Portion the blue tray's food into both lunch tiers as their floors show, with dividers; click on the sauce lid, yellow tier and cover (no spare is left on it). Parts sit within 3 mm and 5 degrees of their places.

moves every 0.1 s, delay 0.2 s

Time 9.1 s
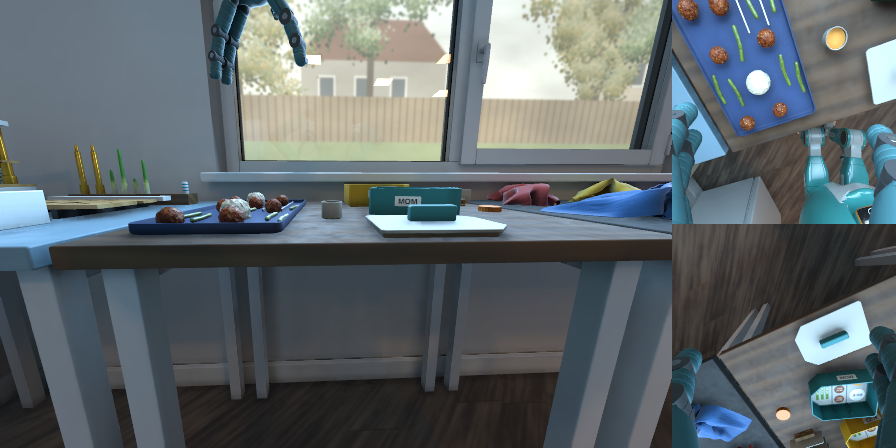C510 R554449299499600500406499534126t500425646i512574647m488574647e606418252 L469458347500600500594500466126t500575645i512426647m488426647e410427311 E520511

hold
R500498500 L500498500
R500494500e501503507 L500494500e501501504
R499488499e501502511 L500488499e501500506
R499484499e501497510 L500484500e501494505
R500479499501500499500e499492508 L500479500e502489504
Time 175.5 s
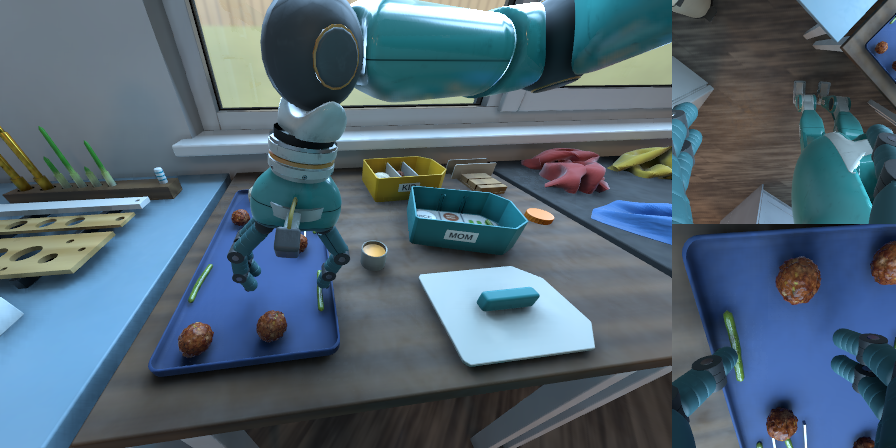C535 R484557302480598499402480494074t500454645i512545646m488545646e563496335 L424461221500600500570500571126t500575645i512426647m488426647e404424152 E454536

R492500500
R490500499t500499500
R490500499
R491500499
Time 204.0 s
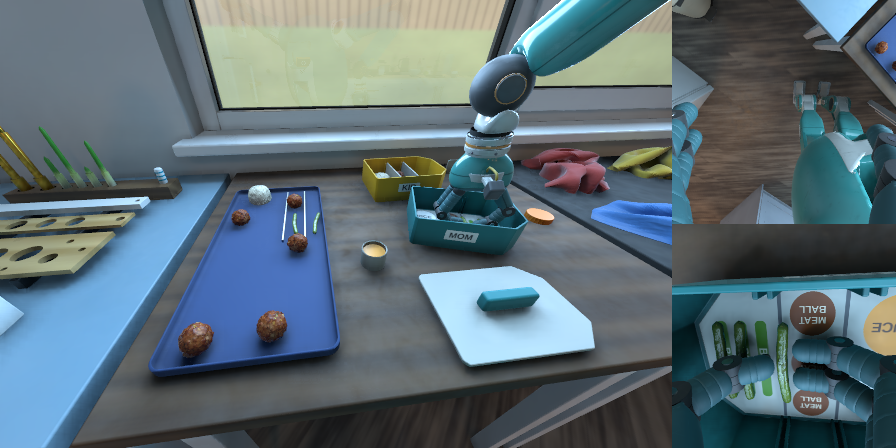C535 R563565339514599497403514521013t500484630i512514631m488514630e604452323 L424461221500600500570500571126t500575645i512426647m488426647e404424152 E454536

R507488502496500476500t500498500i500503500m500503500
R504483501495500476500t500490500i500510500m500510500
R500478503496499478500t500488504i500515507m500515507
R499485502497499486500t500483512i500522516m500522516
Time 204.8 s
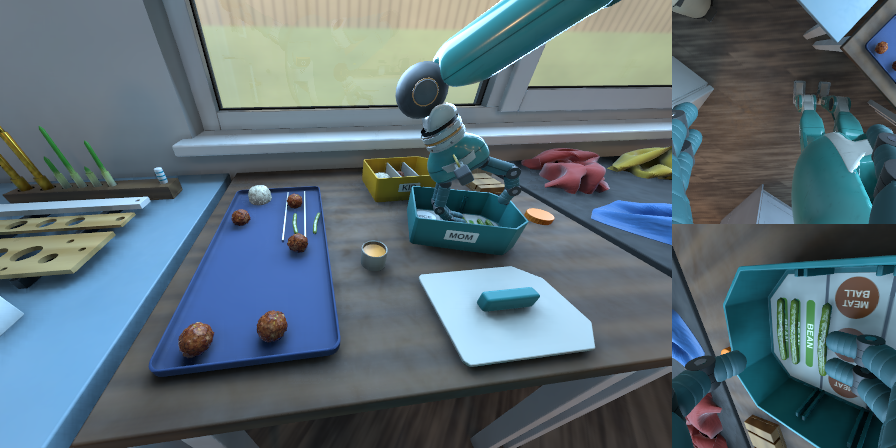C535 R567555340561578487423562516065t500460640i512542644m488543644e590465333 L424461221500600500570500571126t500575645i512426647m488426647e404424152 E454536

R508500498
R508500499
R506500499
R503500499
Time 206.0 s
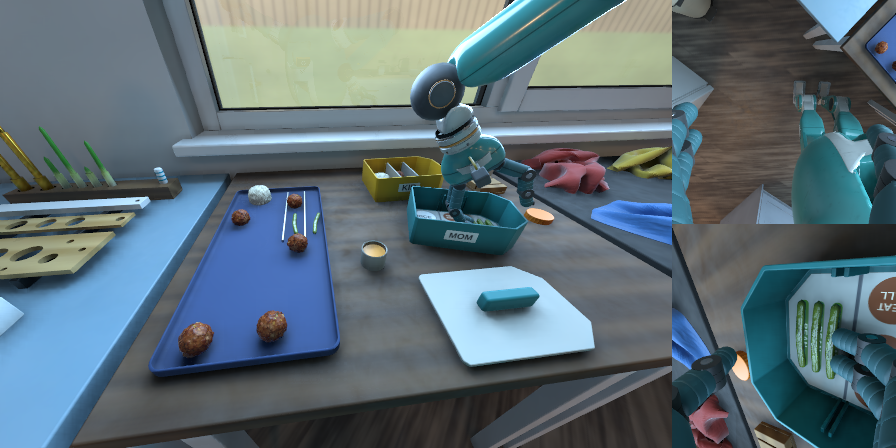C535 R572555338561578487424562516074t500454646i512545647m488545647e593462331 L424461221500600500570500571126t500575645i512426647m488426647e404424152 E454536

R497487501
R499479500
R500472500
R500470500
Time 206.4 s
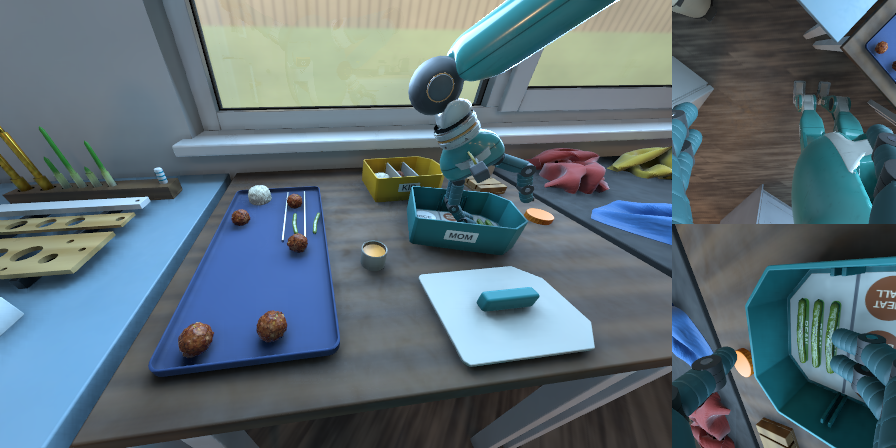C535 R571552339561578487424562516074t500454646i512545647m488545647e594461331 L424461221500600500570500571126t500575645i512426647m488426647e404424152 E454536

R500481500
hold
R500500500
hold
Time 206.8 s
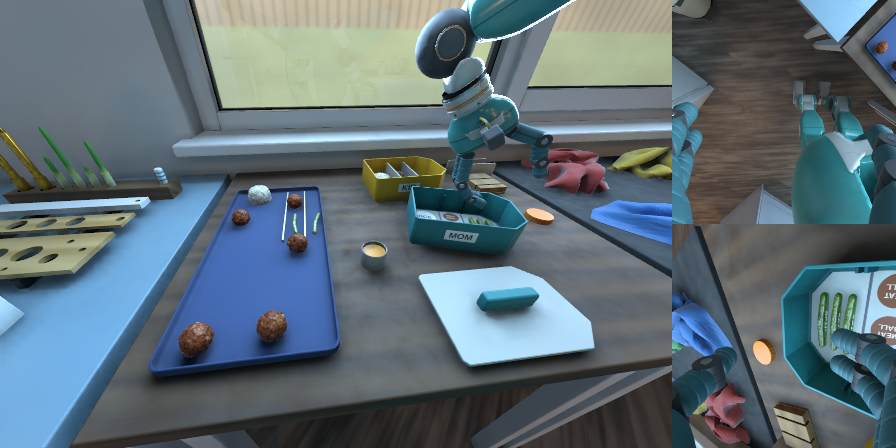C535 R571541339561578487423562516074t500454646i512545647m488545647e596455328 L424461221500600500570500571126t500575645i512426647m488426647e404424152 E454536

Ri500501500
Rt500496501i500505501m500504501
Rt500486502i500514502m500514502
Rt500477501i500523501m500523501
Rt500479500i500523499m500524499
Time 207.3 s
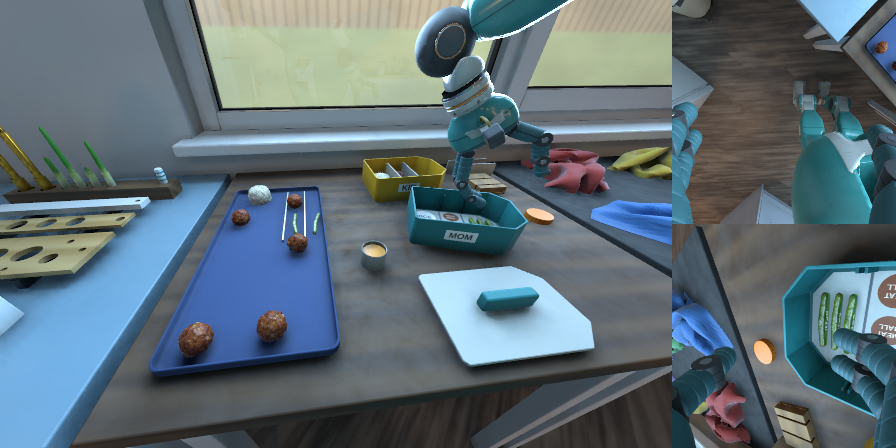C535 R571541339561578487424562516078t500452646i512547647m488547647e596455328 L424461221500600500570500571126t500575645i512426647m488426647e404424152 E454536

Rt500483498i500517498m500517498
hold
Rt500496499
hold
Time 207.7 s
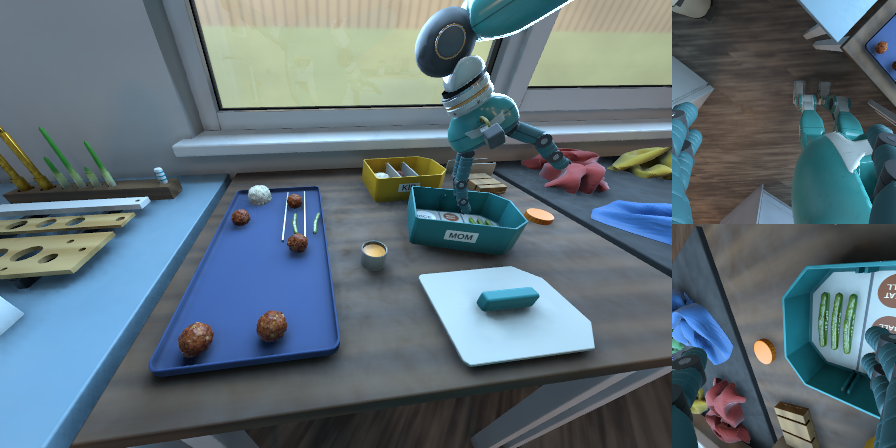C535 R571541339561578487424562516126t500427646i512572647m488572647e596455328 L424461221500600500570500571126t500575645i512426647m488426647e404424152 E454536

R500498500
R497488499500499501500
R492479495500498502500t500504500i500495500m500496500
R476482487501494505500t500512500i500488500m500488500
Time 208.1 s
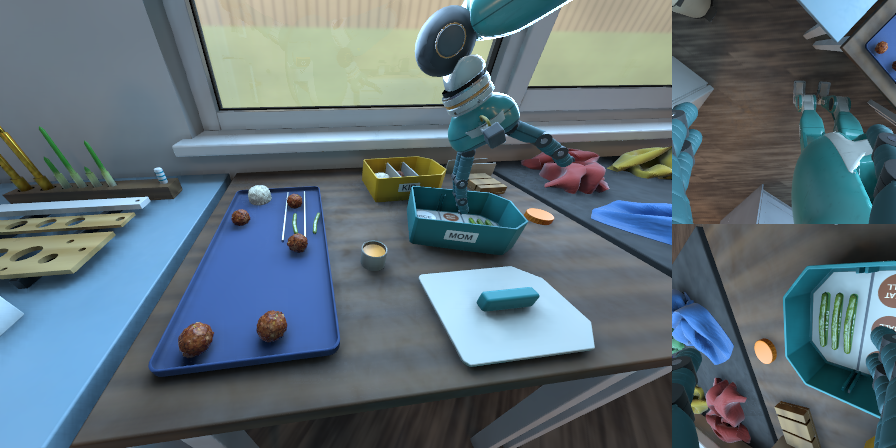C535 R571540338561578487424562516126t500425646i512574647m488574647e596455328 L424461221500600500570500571126t500575645i512426647m488426647e404424152 E454536

R460490479501490508500
R452496474501487510500t500510499i500489499m500490499
R450499473501487511500t500507499i500489499m500490499e478509513
R449500472500487511500t500506500i500489500m500489500
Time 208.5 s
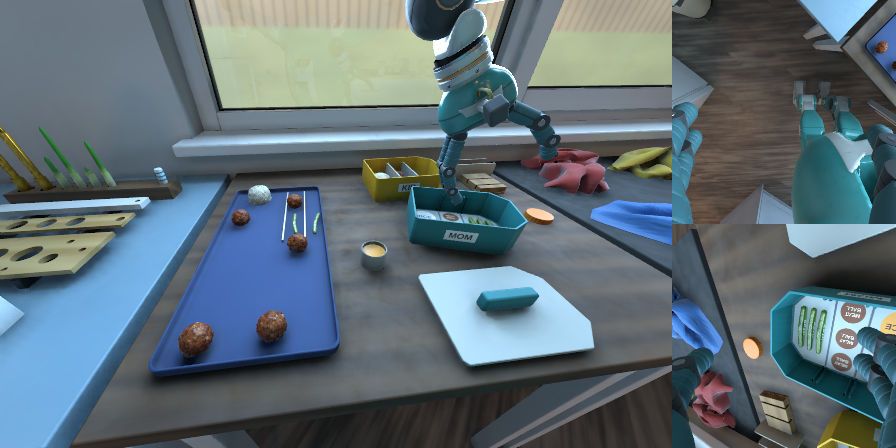C535 R558534332555584495417555508110t500436646i512563647m488563647e595454329 L424461221500600500570500571126t500575645i512426647m488426647e404424152 E454536

R450499472499487511500t500506500i500488500m500488500
R451500473499487511500t500506500i500487500m500488500
R450500474498487511500t500507500i500488500m500488500
R450501473498487510500t500508500i500488500m500488500
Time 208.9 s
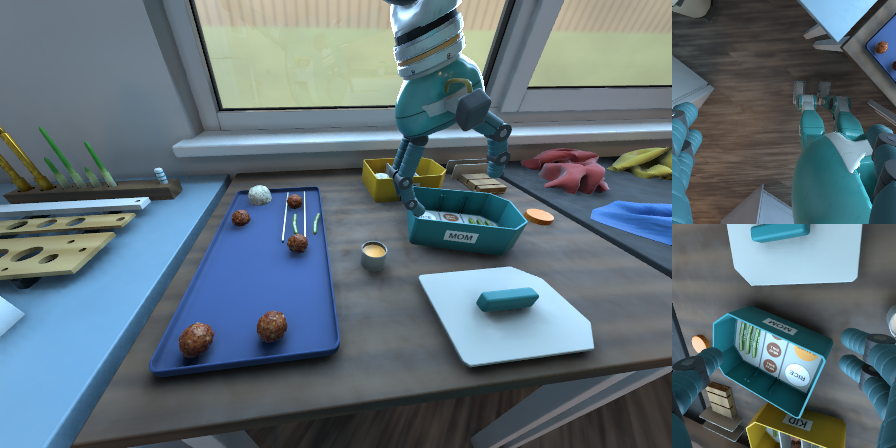C535 R536534320540592505409540490090t500443646i512550647m488550647e584459335 L424462221500600500570500571126t500575645i512426647m488426647e404424152 E454536

R450503473497486510500t500509500i500488500m500488500
R451505473497486510500t500509500i500488500m500488500
R451505473496487511500t500509500i500490500m500489500e458514503
R450506473496487511500t500509500i500495500m500495500e459513500
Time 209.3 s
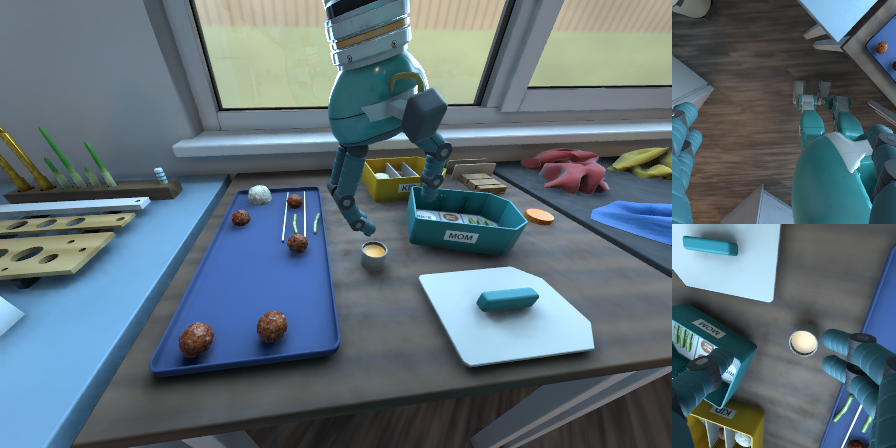C535 R513535308524597508408525470067t500453646i512536647m488537647e566468340 L424461221500600500570500571126t500575645i512426647m488426647e404424152 E454536

R451507473495487510500t500511500i500496500m500495500
R453509474495487509500t500512500
R458512477495488509500t500501500
R469514484496491507500t500504499i500495499m500495499
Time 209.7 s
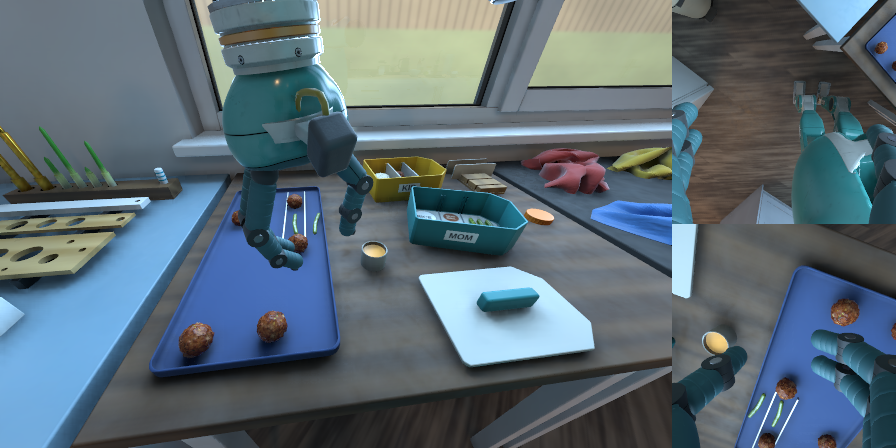C535 R491538296508600505413509451048t500464646i512528647m488529647e548474340 L424461221500600501570500571126t500575645i512426647m488426647e404424152 E454536

R482516490498495504500t500501500i500499500m500499500
R493511495499498502500t500506499i500498499m500498499
Rt500502500i500502500m500502500
Rt500502500i500500501m500501500
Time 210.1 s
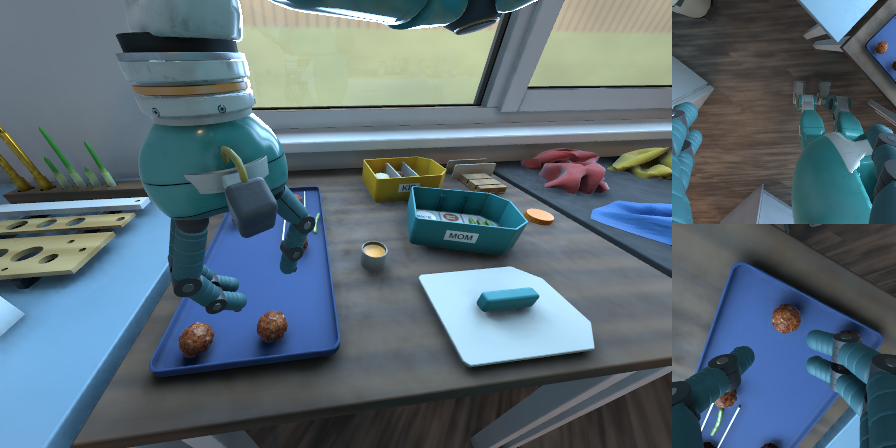C535 R479544290500600501419500442040t500468645i512525646m488525646e537481337 L424461221500600500570500571126t500575645i512426647m488426647e404424152 E454536

Ri500502501m500502501
R500502500t500501500
R502513498
R504525496500500499500
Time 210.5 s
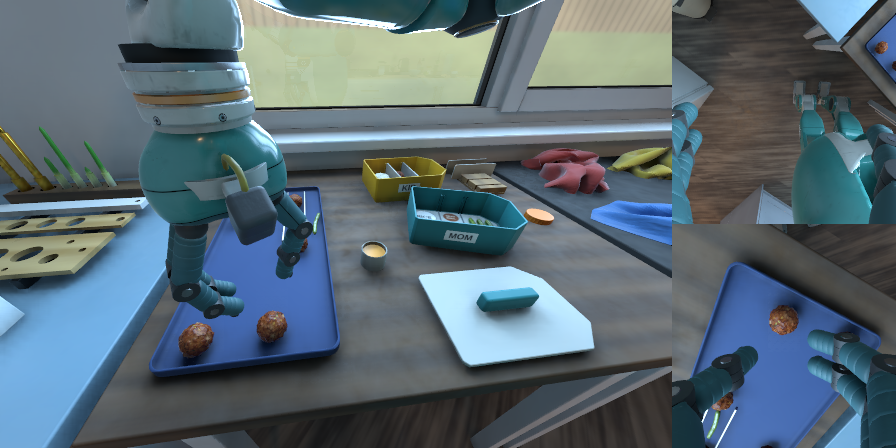C535 R479544290499600500419500442039t500471645i512526647m488527647e537482337 L424461221500600500570500571126t500575645i512426647m488426647e404424152 E454536

R504530497
R502529498
R500522500500500500500
R500514500
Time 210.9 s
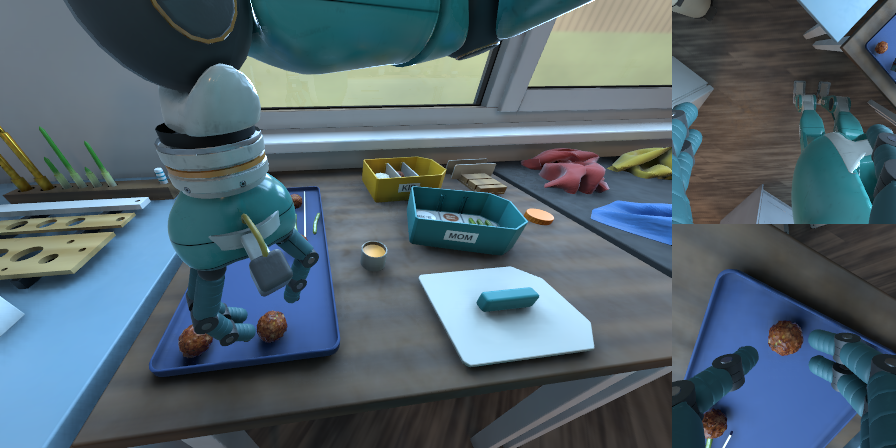C535 R481554289500600500419500442039t500471645i512527647m488527647e538487336 L424461221500600500570500571126t500575645i512426647m488426647e404424152 E454536

R500506500
hold
hold
Rt500504501i500495500m500494500
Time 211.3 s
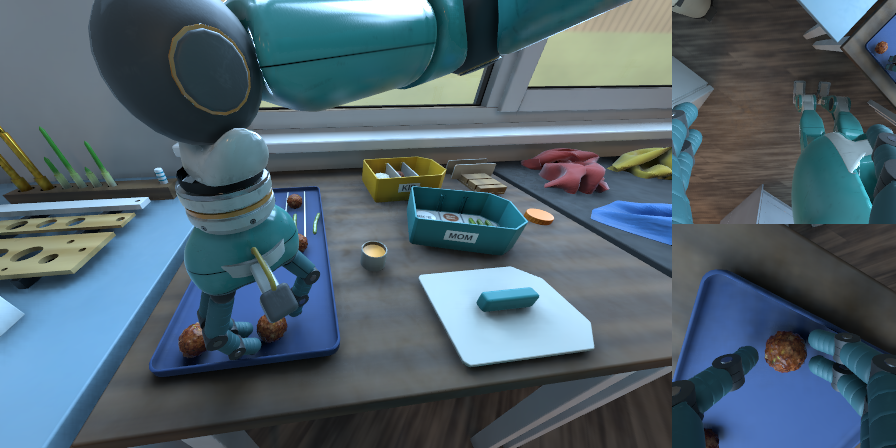C535 R481560289500600500419501442039t500471645i512527647m488527647e538491335 L424461221500600500570500571126t500575645i512426647m488426647e404424152 E454536

hold
R500500500t500505500i500494500m500494500
Rt500506500i500494500m500494500
Rt500506500i500494500m500494500
Rt500503500i500494500m500494500
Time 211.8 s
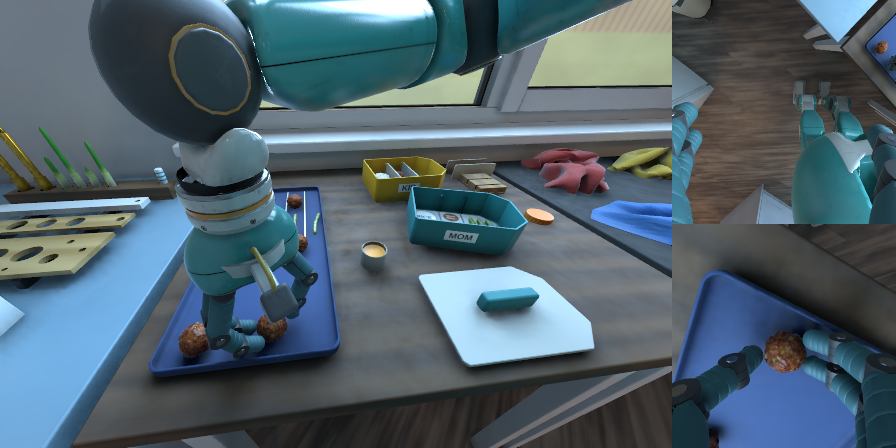C535 R481560289500600500419500442029t500475646i512522647m488522647e538491335 L424461221500600500570500571126t500575645i512426647m488426647e404424152 E454536

Rt500503499i500498499m500497499
Rt500505498i500497498m500497498
R500498500
R500495500t500507498i500495499m500495499
R500488500m500495499
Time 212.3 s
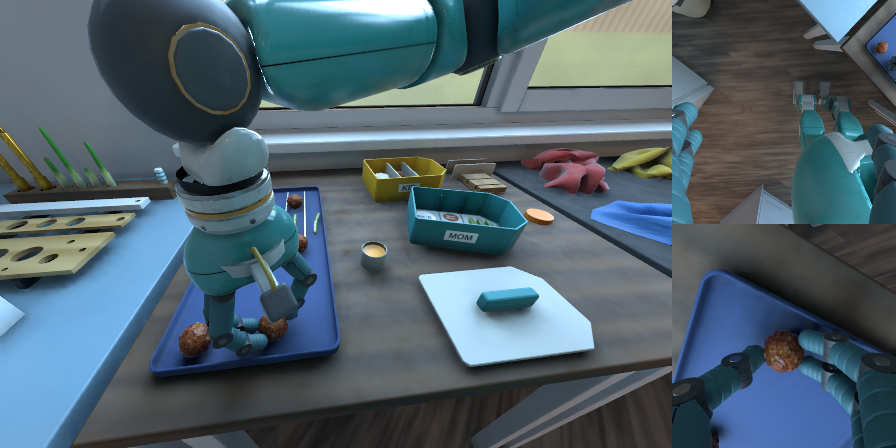C535 R481560289500600500419500442025t500477646i512519647m488519647e538491335 L424461221500600500570500571126t500575645i512426647m488426647e404424152 E454536

R500482500
R500483500
hold
hold
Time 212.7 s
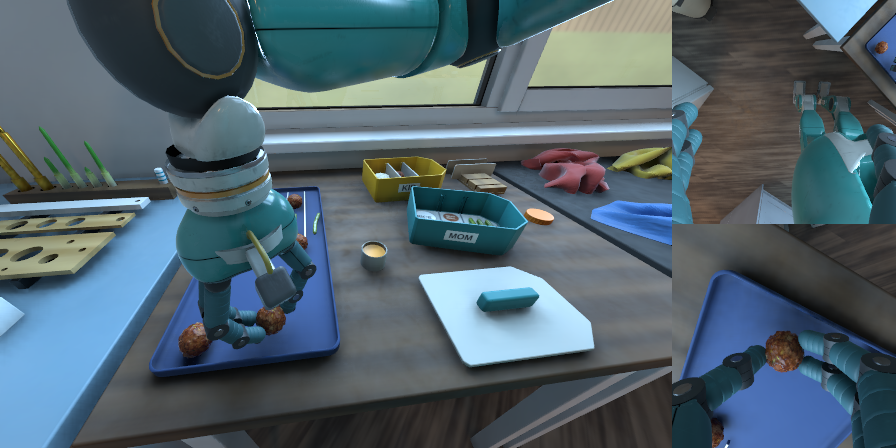C535 R481555288500600500419500442023t500479646i512519647m488519647e538489335 L424461221500600500570500571126t500575645i512426647m488426647e404424152 E454536

R500500500
hold
R502494503
R507486507500502500500
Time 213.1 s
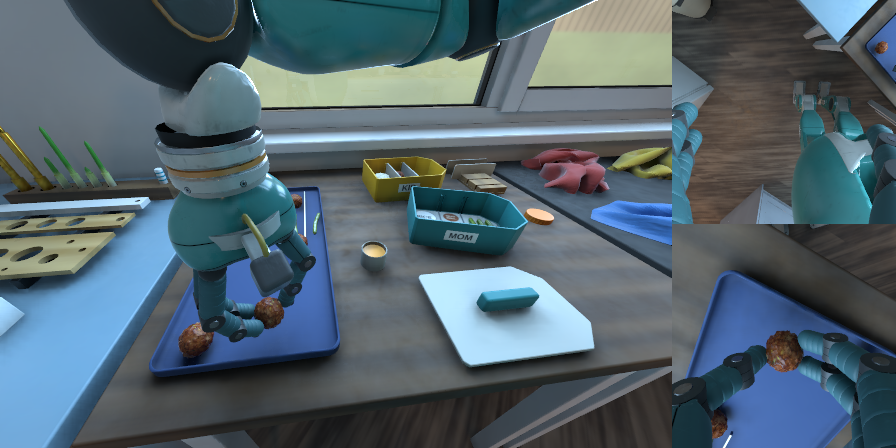C535 R481553288500600500419500442022t500479646i512519647m488518647e538487336 L424461221500600500570500571126t500575645i512426647m488426647e404424152 E454536

R518483516500505500500
R532488528499508500500
R542493536499510500500
R546495539500511500500e564472503
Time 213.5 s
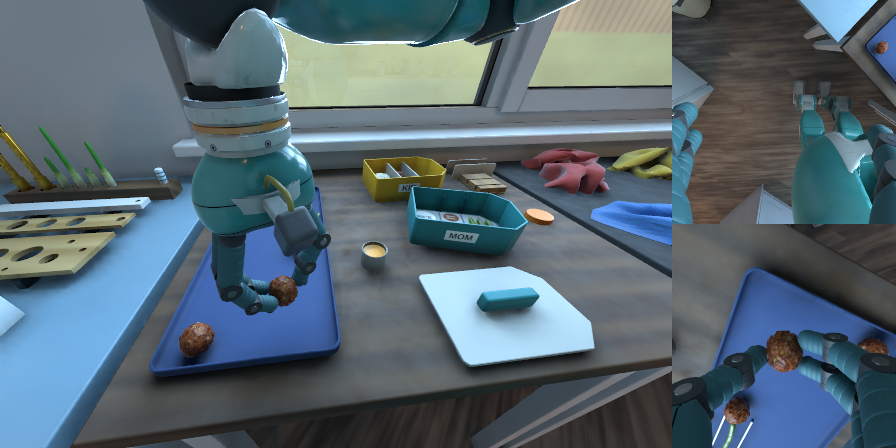C535 R486547294500600500416500446022t500479646i512518647m488518647e543484338 L424461221500600501570500571126t500575645i512426647m488426647e405424152 E454536

R546495539500511500500
R547495538499511499500
R547495538500511499500
R547496538500511500500
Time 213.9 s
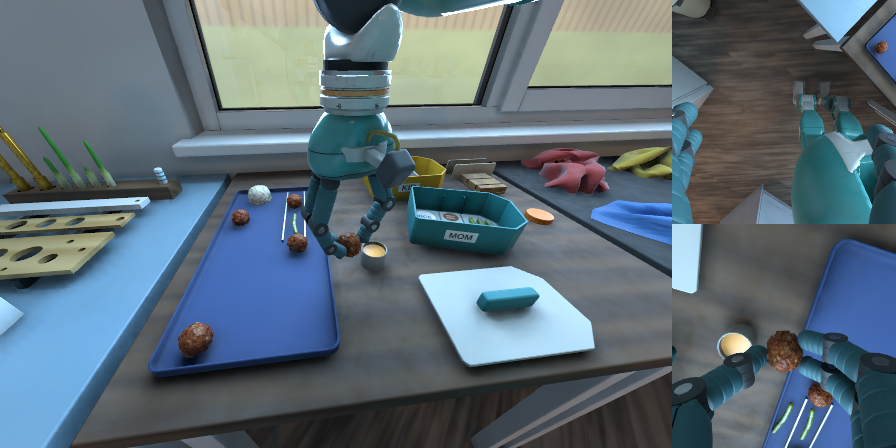C535 R506545311500600500408500460022t500479646i512518647m488518647e570472339 L424461221500600500570500571126t500575645i512426647m488426647e404424152 E454536

R548498537500511500500
R548499537500511500500
R548500536500511500500
R549500536500511500500
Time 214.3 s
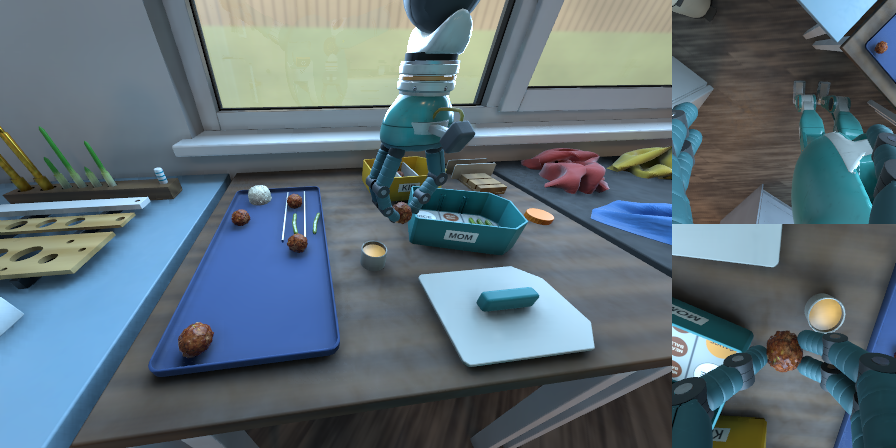C535 R527544327501600500403500475022t500479646i512518647m488518647e594457330 L424461221500600501570500571126t500575645i512426647m488426647e404424152 E454536

R549500535500511500500
R548501534501511500500
R542501529501510500500
R531502521500507500500
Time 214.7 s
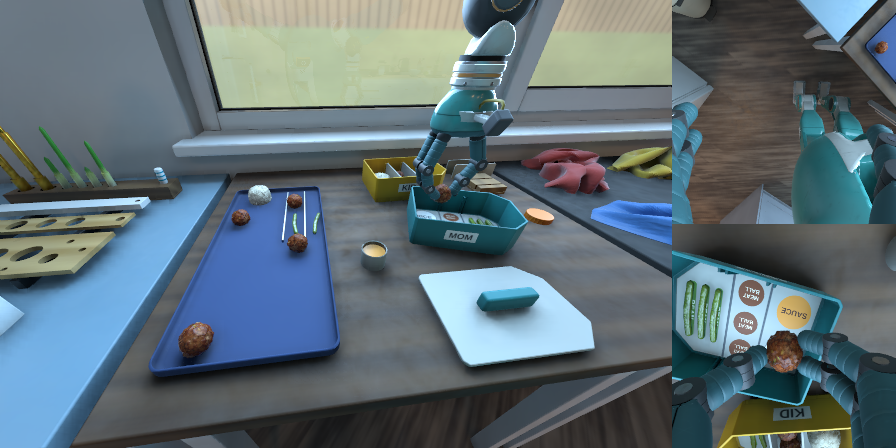C535 R549544342500600499400500491022t500479646i512518647m488518647e605444319 L424461221500600500570500571126t500575645i512426647m488426647e404424152 E454536

R519502513500504499500
hold
R501500501
hold
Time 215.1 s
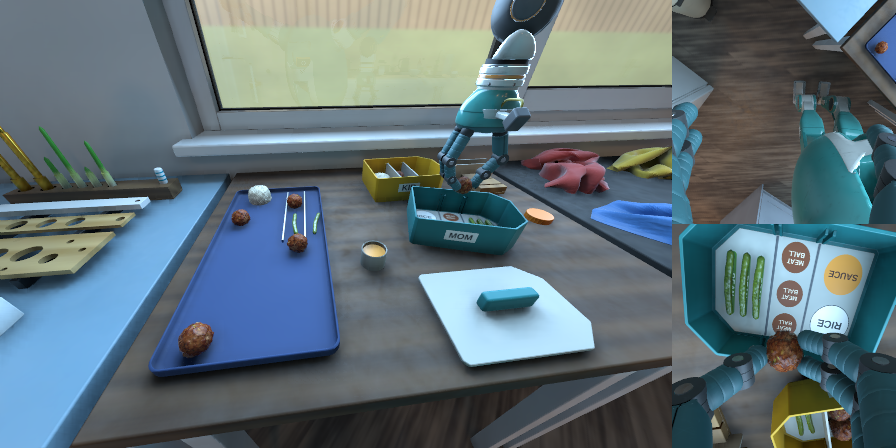C535 R561544350501600500400501500022t500479646i512518647m488518647e607439315 L424461221500600500570500571126t500575645i512426647m488426647e404424152 E454536

hold
hold
R500510500
R500519500
R500523500
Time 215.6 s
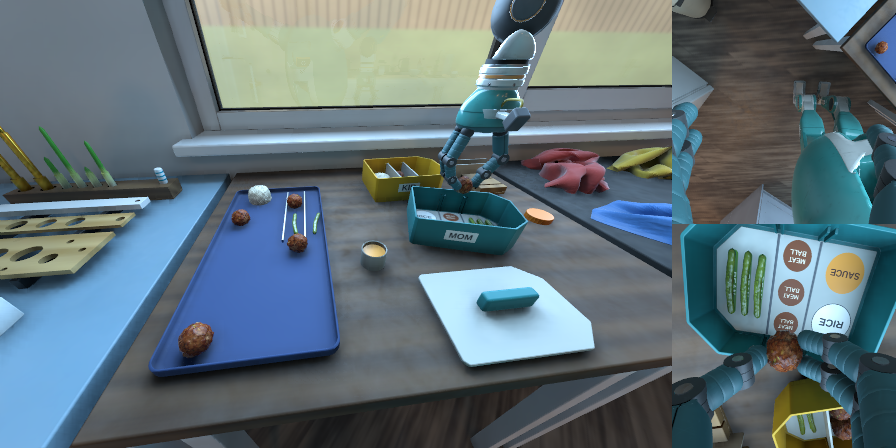C535 R561545351501600500400501500022t500479646i512518647m488518647e607439315 L424461221500600500570500571126t500575645i512426647m488426647e404424152 E454536

R499522501
R500521500
R500519499
R500515500
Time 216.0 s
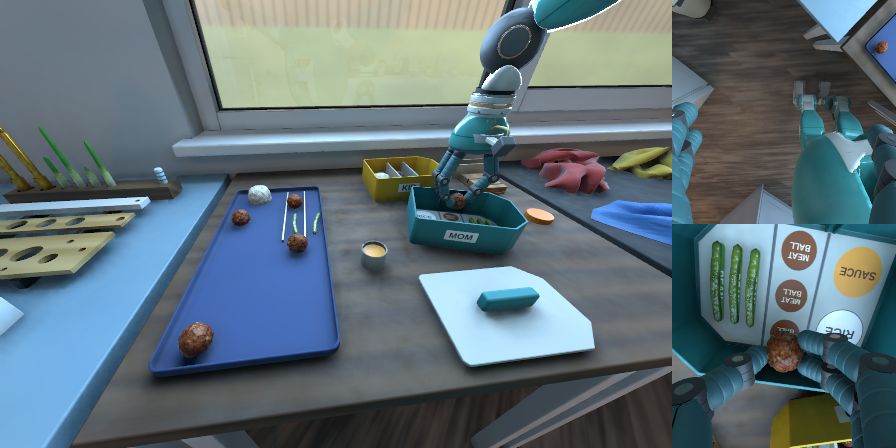C535 R561554351501600500400501500022t500479646i512518647m488518647e606444319 L424461221500600500570500571126t500575645i512426647m488426647e404424152 E454536

R500510501t500504499m500497499
R500505500t500501500i500499500m500499500
Rt500499500i500501500m500501500
Rt500498500i500503500m500503500
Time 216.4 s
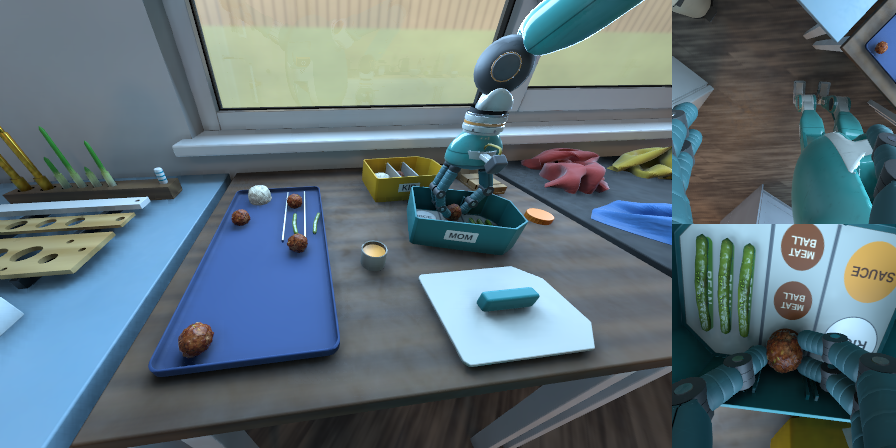C535 R561560351501600500400501500022t500479645i512518647m488518647e605449321 L424461221500600501570500571126t500575645i512426647m488426647e404424152 E454536

Rt500497500i500504500m500504500
R500500500t500497500i500504500m500504500
Rt500497500
Rt500499500i500502500m500502500
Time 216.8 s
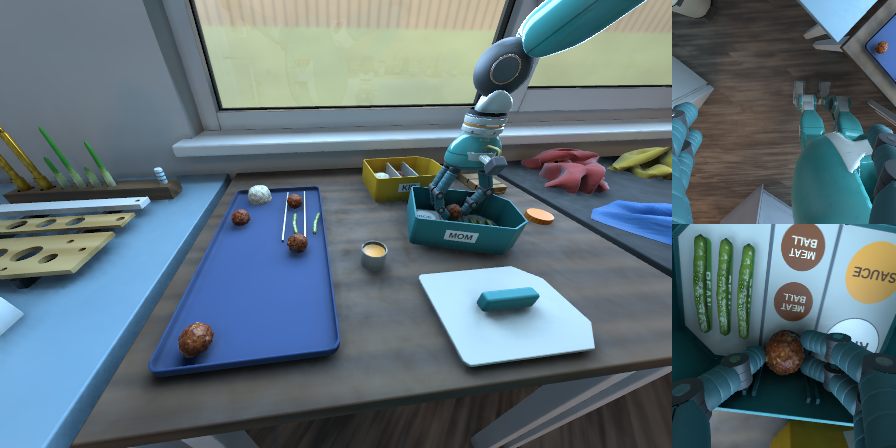C535 R561560350501600500400501500027t500477646i512521647m488521647e605449321 L424461221500600500570500571126t500575645i512426647m488426647e404424152 E454536

hold
hold
R500494500
R500487500
R500478500
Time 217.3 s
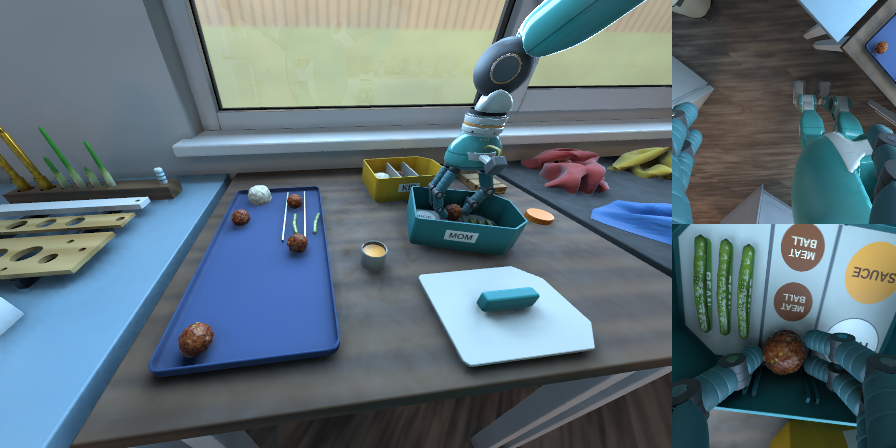C535 R561560350501600500400501500032t500475646i512524647m488523647e605449321 L424461221500600500570500571126t500575645i512426647m488426647e404424152 E454536

R500473500
R500476500
R498482500500499500500t500497500i500503500m500504500
R490481502500496500500t500489500i500511500m500511500
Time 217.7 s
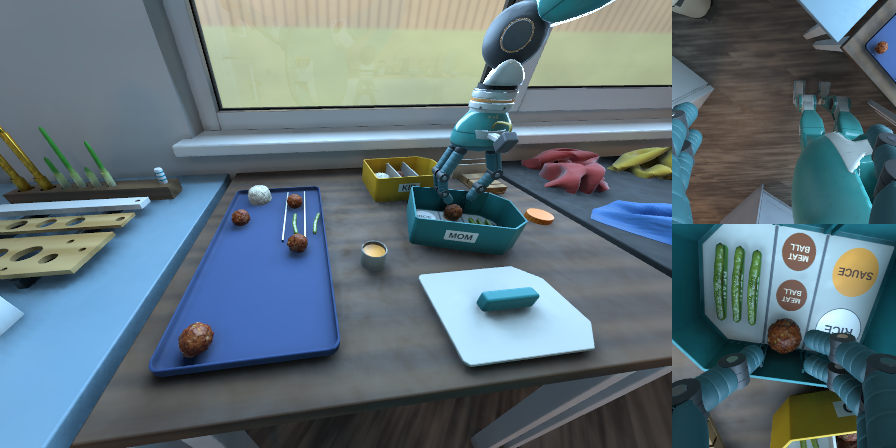C535 R561550351501600500400501500032t500475646i512524647m488523647e606443318 L424461221500600500570500571126t500575645i512426647m488426647e404424152 E454536

R480478503500492499500m500511500
R463484507500487497500
R449494509500482495500
R443500511501480495500e469537534
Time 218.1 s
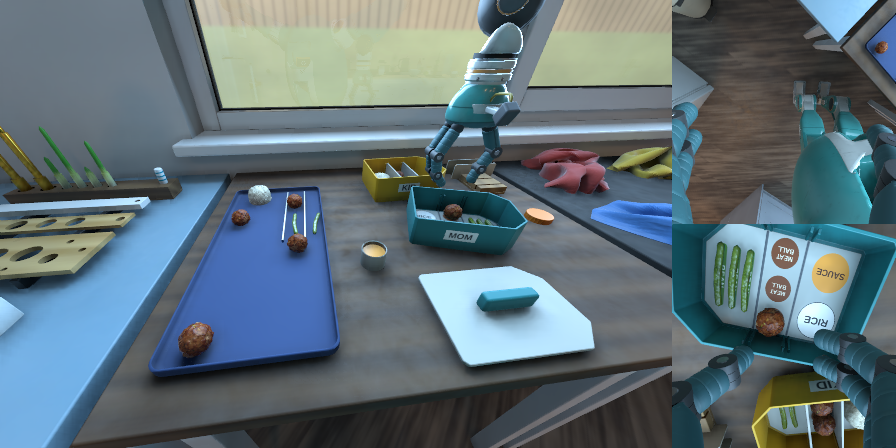C535 R555542352502600501400502492050t500466646i512532647m488532647e606441317 L424461221500600500570500571126t500575645i512426647m488426647e404424152 E454536

R443500511502479495500e461534531
R442499510502479496500e456532528
R442497510503480496500e453528523
R443503509502480495500
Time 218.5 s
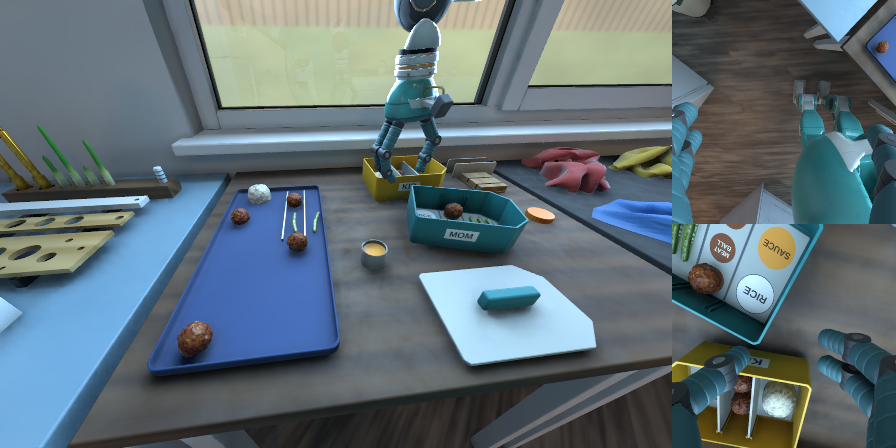C535 R530541355509600503408509463053t500464646i512535647m488535647e594456329 L425461220500600500570500572126t500575645i512426647m488426647e405425151 E454536

R441499511503479496500
R443501510504479497500
R443501510504480497500
R443500510504480497500
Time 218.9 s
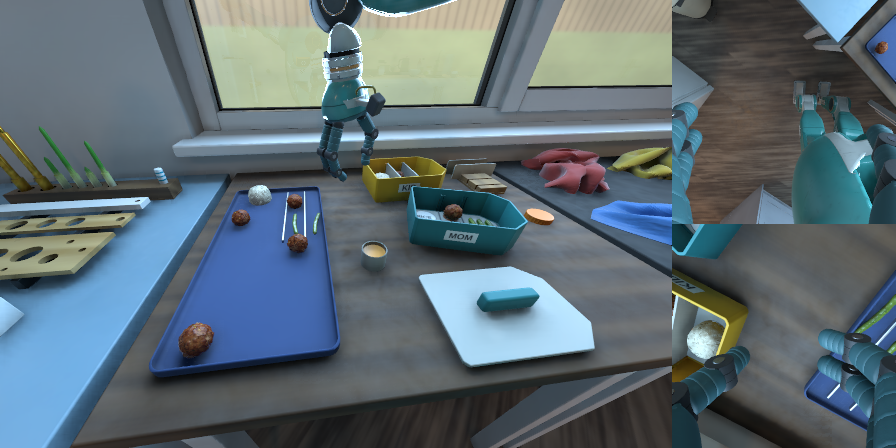C535 R505541361513599510424516437053t500464646i512535647m488535647e572467339 L424461221500600500570500571126t500575645i512426647m488426647e404424152 E454536

R443500509504479497500
R443501509505479498500e447503494
R444501510505480498500e448502491
R446500510505481499500e451502488
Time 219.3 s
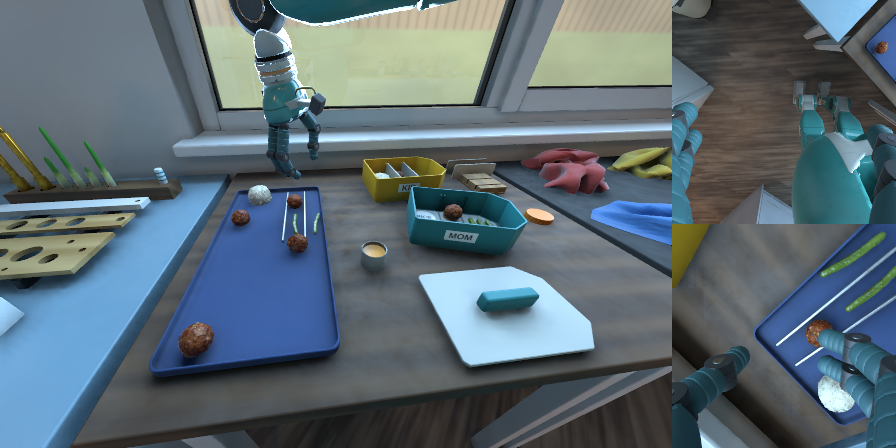C535 R480542365514597519448523418053t500464646i512535647m488535647e548473340 L424461221500600500570500571126t500575645i512426647m488426647e404424152 E454536

R452502508504483499500
R463499506504487500500
R476501504503491500500
R489501502
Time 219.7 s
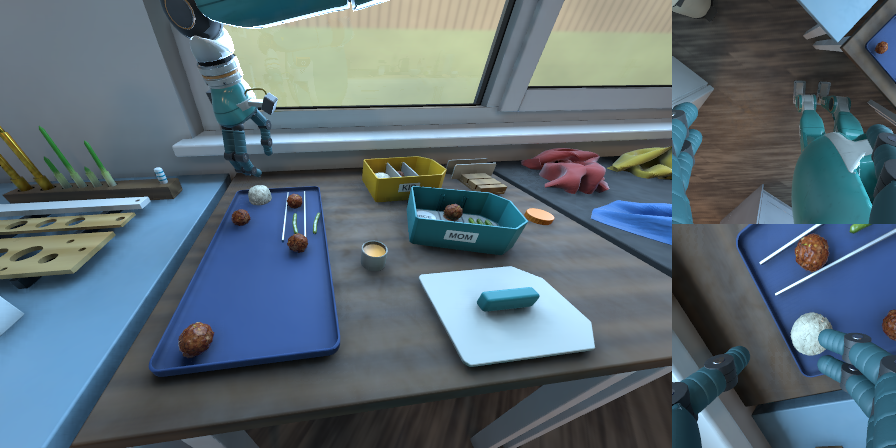C535 R458542369510596528472529409053t500464646i512535647m488535647e526474335 L424461221500600500570500571126t500575645i512426647m488426647e404424152 E454536

R497500501
hold
R500500500
R501502499500499500500
R503508497500495500500
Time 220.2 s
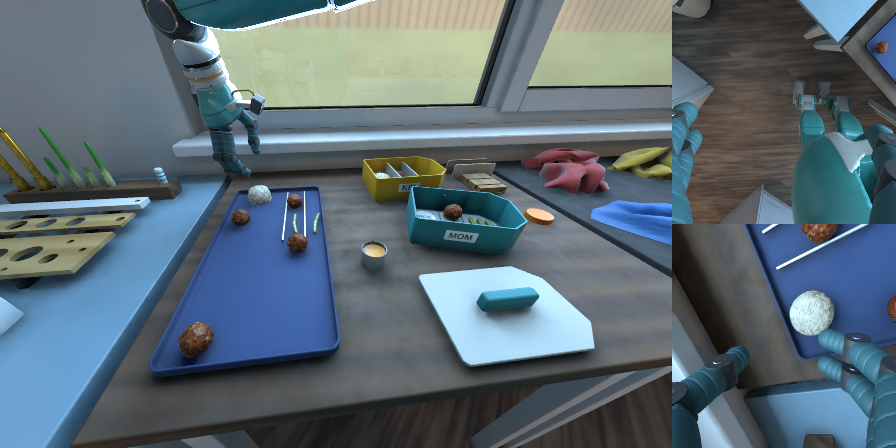C535 R454542370508595530477531408053t500464646i512535647m488535647e520474332 L424461221500600500570500571126t500575645i512426647m488426647e404424152 E454536

R505516495500492500500
R506523493500489500500
R506526492500489500500
R504525495500493500500
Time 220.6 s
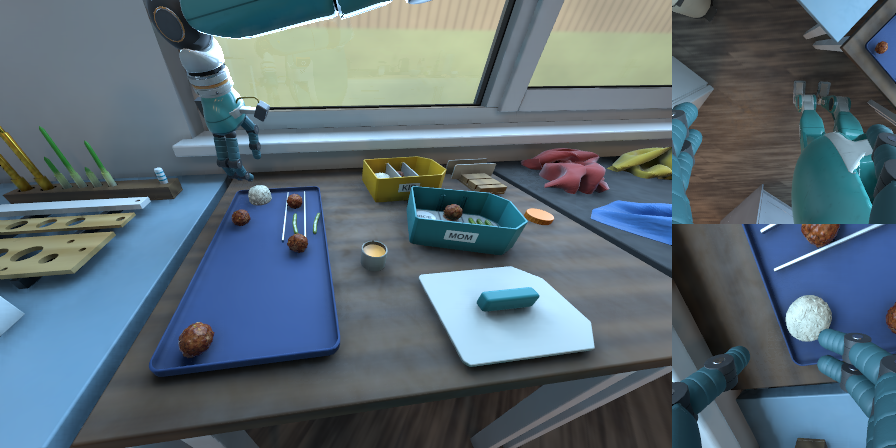C535 R455546369506595531483531407053t500464646i512535647m488535647e522476333 L424461221500600500570500571126t500575645i512426647m488426647e404424152 E454536

R501521498500497500500
R500515500
R500510500
R500505500
